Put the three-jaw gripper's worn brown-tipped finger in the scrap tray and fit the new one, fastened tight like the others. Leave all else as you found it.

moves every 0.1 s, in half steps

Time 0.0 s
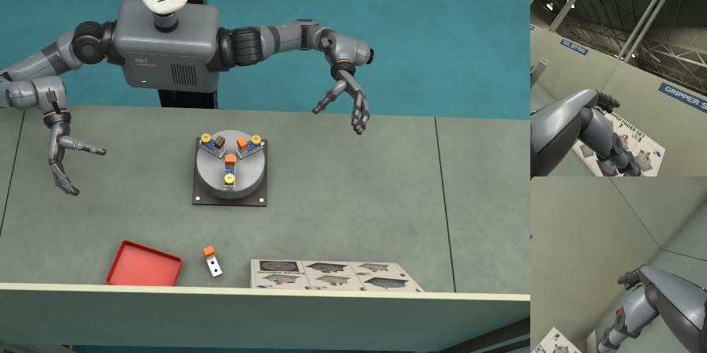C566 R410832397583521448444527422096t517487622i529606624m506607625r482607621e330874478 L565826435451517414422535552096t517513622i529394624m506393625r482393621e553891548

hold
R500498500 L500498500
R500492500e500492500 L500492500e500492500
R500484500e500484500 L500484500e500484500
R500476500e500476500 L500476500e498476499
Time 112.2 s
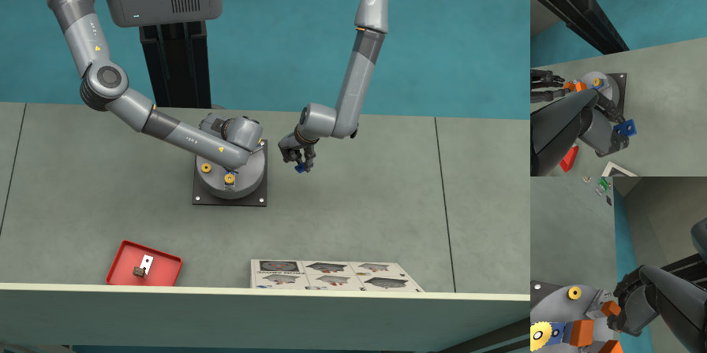C566 R488861435513597520415501552033t516522623i526572625m506572624r487541566e425783426 L545858416521586454565452441010t517472623i525437625m506455563r486457556e577760489

R436454454490536488500 L470440510504512502500
R421466444488546485500 L460420513506516501500
R412480440485552486500 L453410517510520503500
R412488440484552487500 L448410519512522504500e493468501
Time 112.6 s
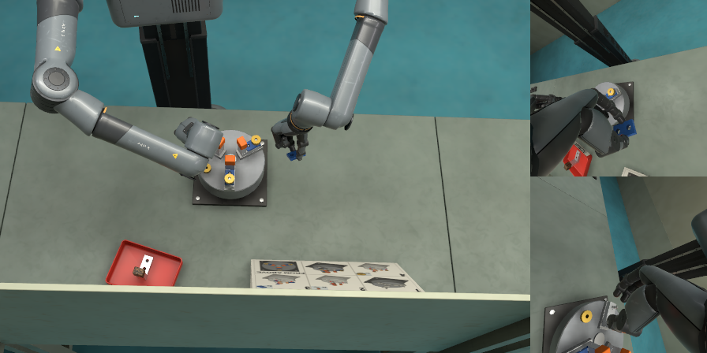C566 R473853423527596504436515576033t516522623i526572625m506572624r487541566e399776420 L537843419514588455558456432010t516472623i525437625m506455563r486457556e577755492

R417496442483550489500 L444420521513524502500e491474491
R420498441483552489500 L437430527515530501500e491482482
R419502439481552493500 L426446532517534502500e486488466
R419506439480552495500 L414464533520538501500
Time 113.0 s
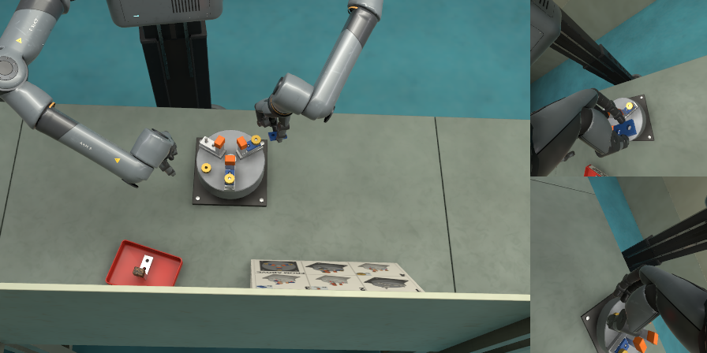C566 R455852409531593479471530591033t516522623i526572625m506572624r487541566e375772425 L523828425504593462543464417010t516472623i525437625m506455563r486457556e575751489

R418514441479550496500 L407482534521540499500
R421518440479550498500 L405496533521542499500
R430520447480546499500 L407510534521542497500
R447518460485534499500 L411524534520540497500
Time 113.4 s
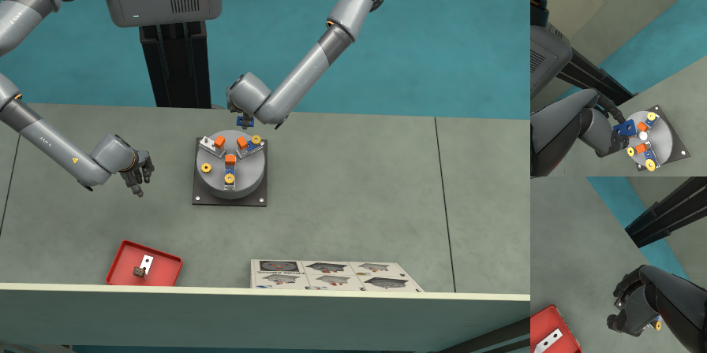C566 R439856396521587455505545589033t516522623i526572625m506572624r487541566e361770432 L503827433496597477514478404010t516472623i525437625m506455563r486457556e567752472

R468512475491522500500 L417540532518536496500e440518414
R488504489 L427558528515532496500e437526421
L439574523513528497500
L452586520509522496500
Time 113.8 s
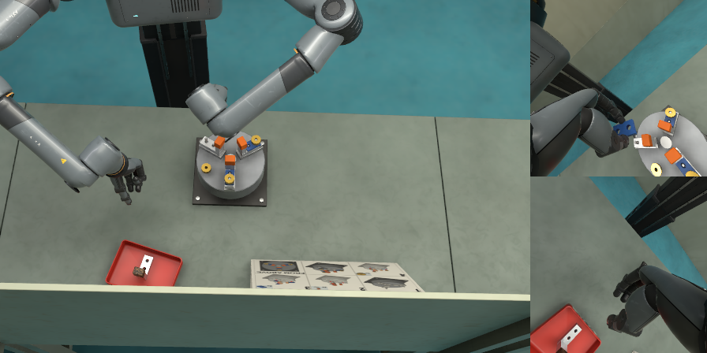C566 R434857392516585450514548587033t516522623i526572625m506572624r487541566e358770434 L486839439495599490489490401010t516472623i525437625m506455563r486457556e554758455

R502500501 L458590517506518496500
L461592516506516496500
L468588511505516498500
L481582506505514498500
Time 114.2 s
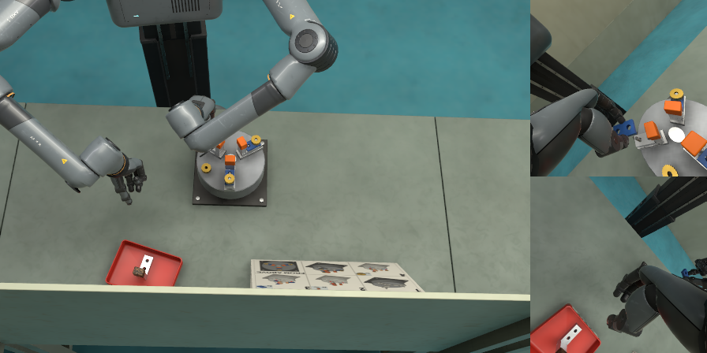C566 R434857392516585450514548587033t516522623i526572625m506572624r487541566e358770434 L478858443498600496476496403010t516472623i525437625m506455563r486457556e542770446

L498562499503508499500
L516538490
L519518489
L512506495
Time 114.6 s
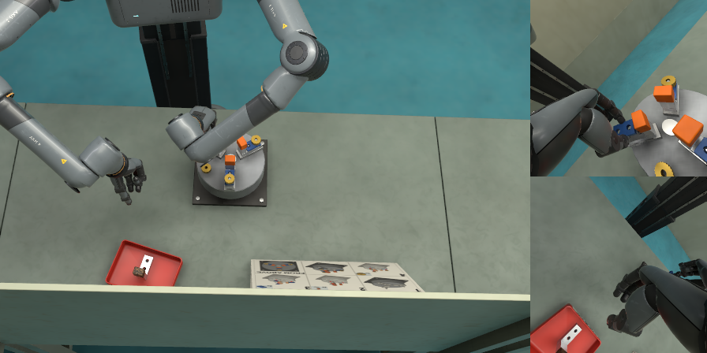C566 R434857392516585450514548587033t516522623i526572625m506572624r487541566e358770434 L479868442498600498473497404010t516472623i525437625m506455563r486457556e539776445

hold
hold
hold
hold
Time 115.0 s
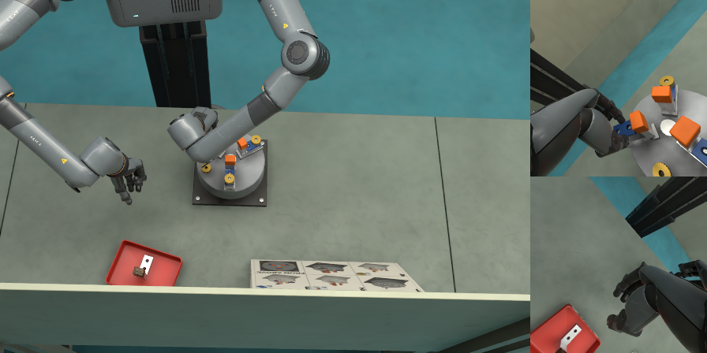C566 R434857392516585450514548587033t516522623i526572625m506572624r487541566e358770434 L480868441498600497473497404010t516472623i525437625m506455563r486457556e539776445

L501506498499502497500
L503514499
L500516500
L500514500
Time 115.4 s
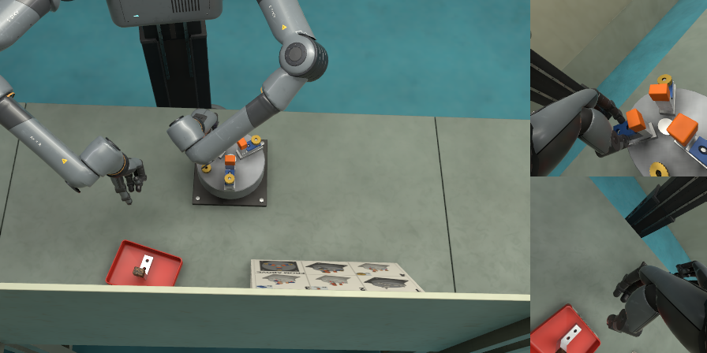C566 R434857392516585450514548587033t516522623i526572625m506572624r487541566e358770434 L480871441499600497472497404010t516472623i525437625m506455563r486457556e538777444

L500508500
hold
hold
L499510502
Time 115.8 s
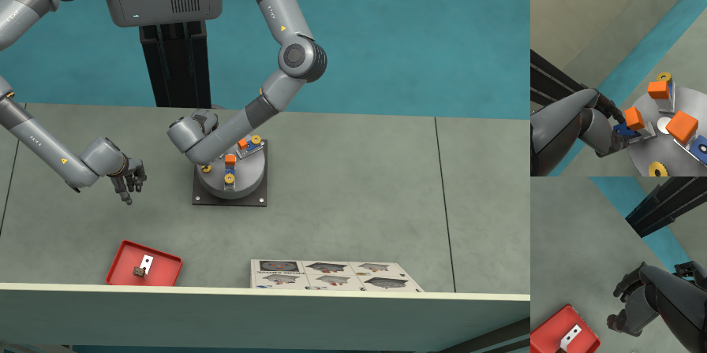C566 R434857392516585450514548587033t516522623i526572625m506572624r487541566e358770434 L480872441499600497472497404010t516472623i525437625m506455563r486457556e538778444

L499520502
L500522500
L500516500
L500510500
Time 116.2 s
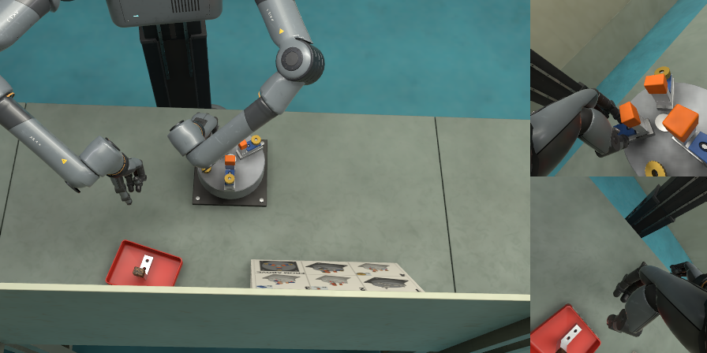C566 R434857392516585450514548587033t516522623i526572625m506572624r487541566e358770434 L480876441499600497472497404010t516472623i525437625m506455563r486457556e537780444

hold
Lt504485496
hold
Lt503489497i499512496
Lt501496499i500504499
Lt500501500i500499500
Lt500501500i500499500
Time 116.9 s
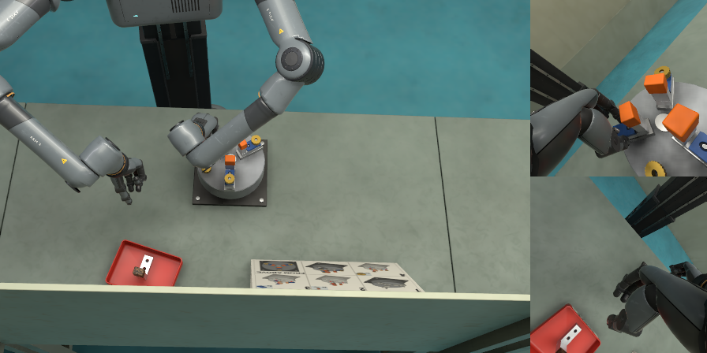C566 R434857392516585450514548587033t516522623i526572625m506572624r487541566e358770434 L480876441499600497472497404013t516474623i525435625m506455563r486457556e537780444

Lt500501500i500498500
Lt500502500i500498500
Lt500505500i500493500m500500502r500501502
Lt501508500i501492500m500501506r500501505
Lt500505500m500502507r500501505
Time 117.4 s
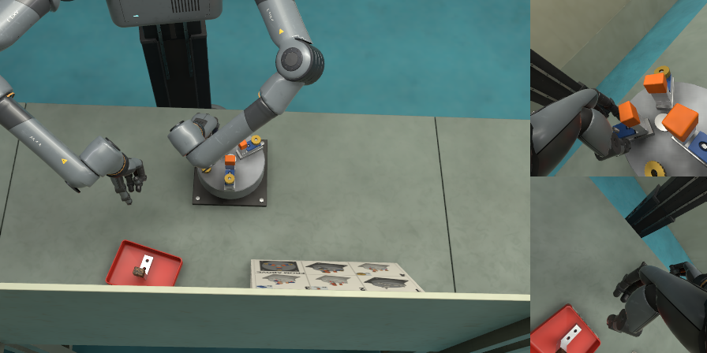C566 R434857392516585450514548587033t516522623i526572625m506572624r487541566e358770434 L480876441499600497472497404022t517480623i526427625m506456567r487459560e537781444

Lt500502500i500498499m500501507r500501506
Lm500500505r500501505
Lm500499504r500501504
hold
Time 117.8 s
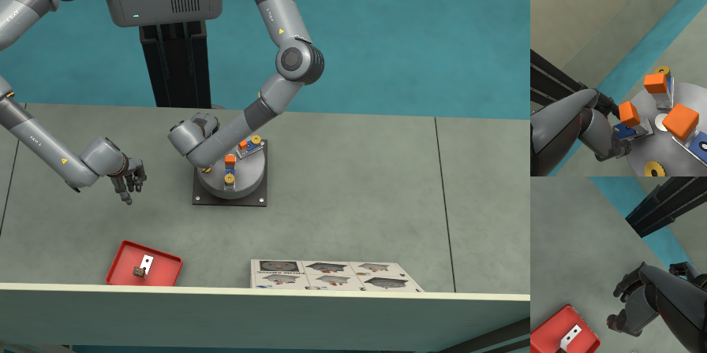C566 R434857392516585450514548587033t516522623i526572625m506572624r487541566e358770434 L480876441499600497472497404023t517481623i526427624m506457574r487460565e537781444

Lr500500501
L500496500r500500501
L499478502
L498462499500496500500
L496460485500484500500
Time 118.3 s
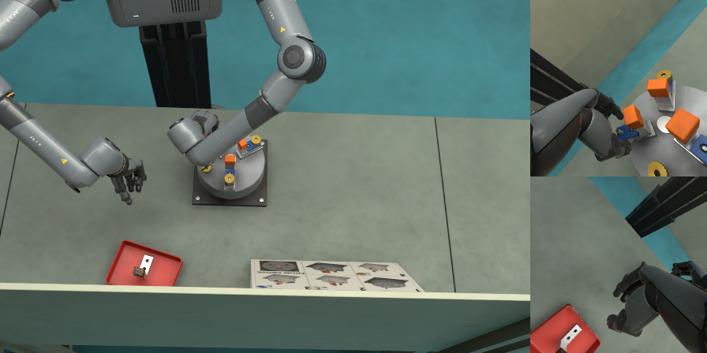C566 R434857392516585450514548587033t516522623i526572625m506572624r487541566e358770434 L480872441499600497473497404023t517481623i526427624m506456575r487460567e538778444

L494466468503470499500
L496482455503458499500
L497494449502452501500
L496498446502450501500e505508503
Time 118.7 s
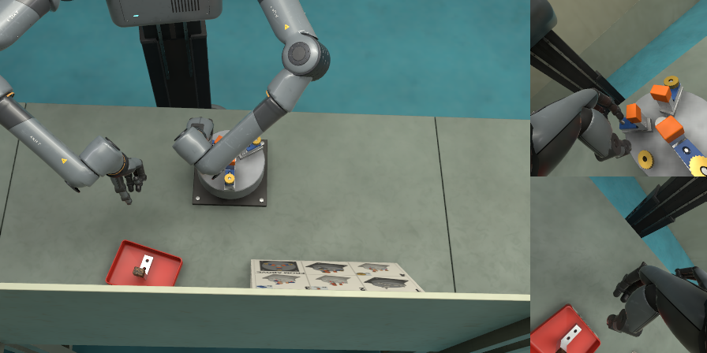C566 R434857392516585450514548587033t516522623i526572625m506572624r487541566e358770434 L479867432500600498501498400023t517481623i526427624m506456575r487460567e540778445

L496502446502450501500
L497516453502456501500
L497530462502462501500
L497540479500478500500
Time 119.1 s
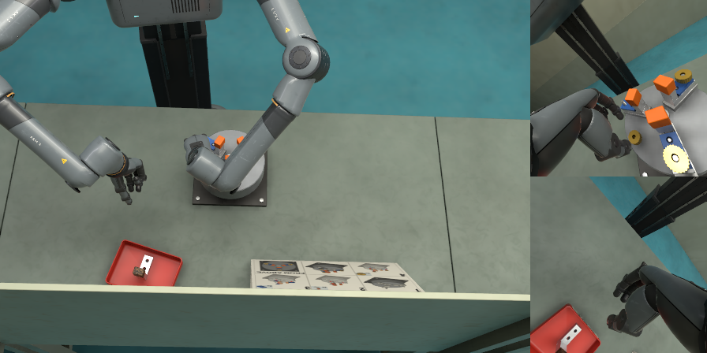C566 R434857392516585450514548587033t516522623i526572625m506572624r487541566e358770434 L478871422500600500534500406023t517481623i526427624m506456575r487460567e540782446

L499540493
L500526500
hold
L500500500
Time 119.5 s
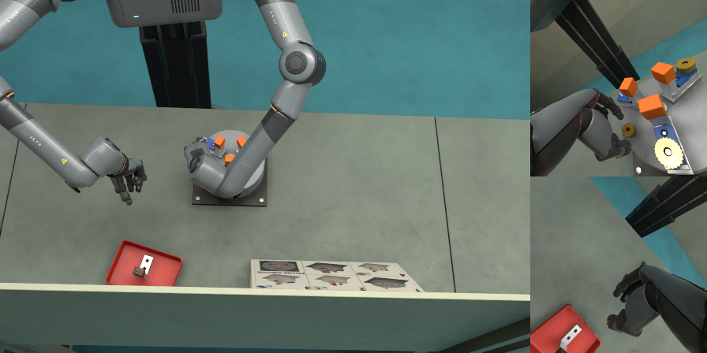C566 R434857392516585450514548587033t516522623i526572625m506572624r487541566e358770434 L478876421500600500537500407023t517481623i526427624m506456575r487460567e539786446

hold
L500502500
L501516503
L499530506
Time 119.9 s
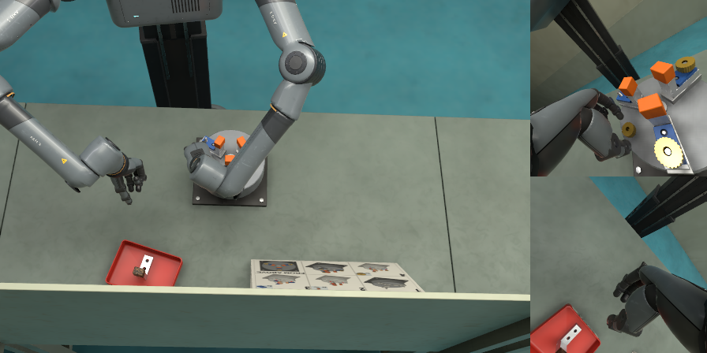C566 R434857392516585450514548587033t516522623i526572625m506572624r487541566e358770434 L478877421500600500536500407023t517481623i526427624m506456575r487460567e539786446

L497532505
L499524502
L500514500
hold
